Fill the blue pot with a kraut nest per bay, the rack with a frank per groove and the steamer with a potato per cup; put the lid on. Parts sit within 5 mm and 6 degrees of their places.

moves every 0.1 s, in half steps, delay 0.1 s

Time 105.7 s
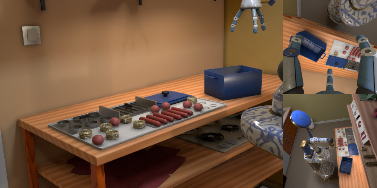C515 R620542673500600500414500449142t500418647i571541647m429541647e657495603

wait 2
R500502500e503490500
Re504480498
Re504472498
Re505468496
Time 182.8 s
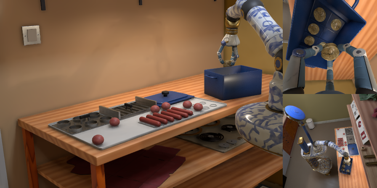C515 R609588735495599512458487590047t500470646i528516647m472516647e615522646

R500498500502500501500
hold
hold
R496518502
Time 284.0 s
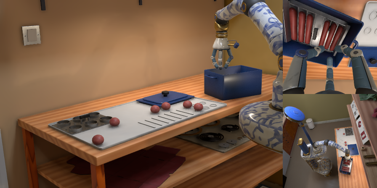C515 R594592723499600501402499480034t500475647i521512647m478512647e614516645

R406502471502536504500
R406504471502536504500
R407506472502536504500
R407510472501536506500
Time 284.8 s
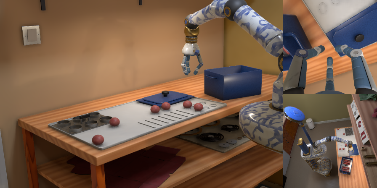C515 R552596711495600505406494533034t500475647i521513647m478512647e594520638

R406534471501536506500
R407534472501534506500
R409532473501534506500
R417530476501532506500
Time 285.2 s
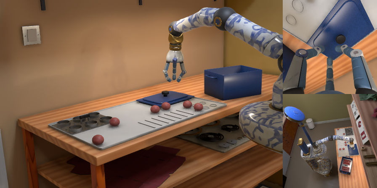C515 R531604705494600507419491558034t500475647i521513647m478512647e583530636

R438524481501524506500
R460516487501514506500
R480506493500508503500
hold
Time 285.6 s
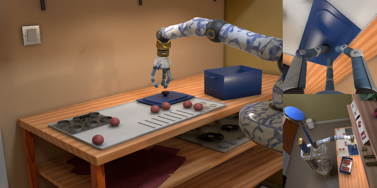C515 R517609701492599509431488572034t500475647i521513647m478512647e576540635

hold
hold
hold
B500503500
B500508500
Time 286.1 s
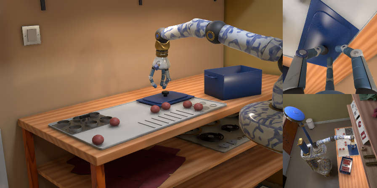C515 R516609700492599509432488573034t500475647i521513647m478512647e576541635

B500515500
B500521500
B500526500
B501531500
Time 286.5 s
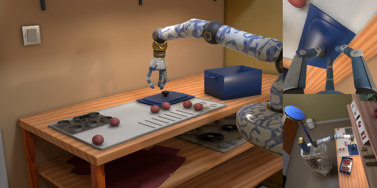C515 R512609696492599509432488573034t500475647i521513647m478512647e571541631

B501536500
B500540500
B500544500
B501548500
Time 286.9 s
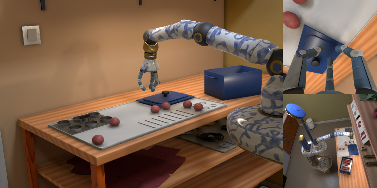C515 R501609686492599509432488573034t500475647i521513647m478512647e560541620

B501551500
B500553500
B500554500
B501556500
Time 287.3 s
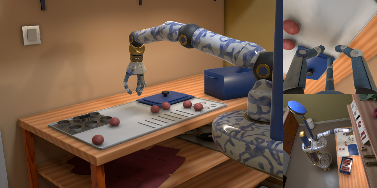C515 R484609671492599509432488573034t500475647i521513647m478512647e544541605

B501557500
B501556500
B500555500
B500554500
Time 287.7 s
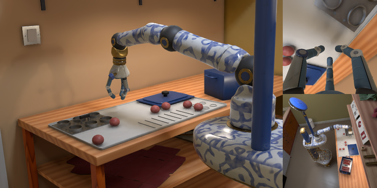C515 R468609656492599509432488573034t500475647i521513647m478512647e525541588

B501551500
B501548500
B501546499
B500541500
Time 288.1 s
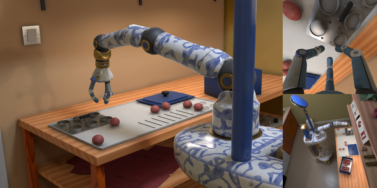C515 R451609640492599509432488573034t500475647i521513647m478512647e509541572

B500537500
B500532500
B501527500
B500522500
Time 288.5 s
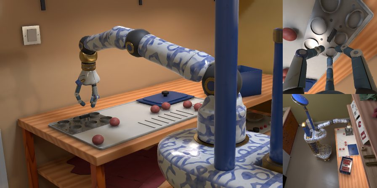C515 R437609627492599509432488573034t500475647i521513647m478512647e497541561

B500516500
B500510500
hold
hold
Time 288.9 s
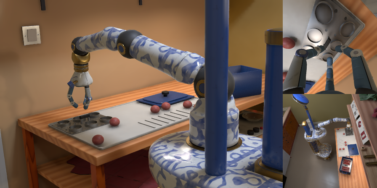C515 R432609621492599509432488573034t500475647i521513647m478512647e491541556

hold
hold
hold
R503514502
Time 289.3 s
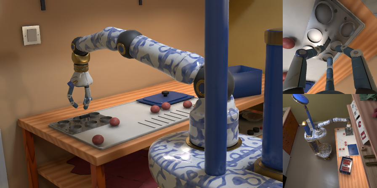C515 R432609622492599509432488573034t500475647i521513647m478512647e491541556

R504530505
R504544505
R502550504t500503500i498498500m502499500
R502542501500498500500t500505500i496497500m504498500
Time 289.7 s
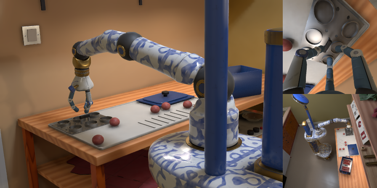C515 R432615622492599509432488573034t500475647i521513647m478512647e491544557

R500530500t500505500m504498500
R500514500t500505500i495498500m504498500
Rt500499500i495498500m504498500
Rt500499500i495498500m504498500
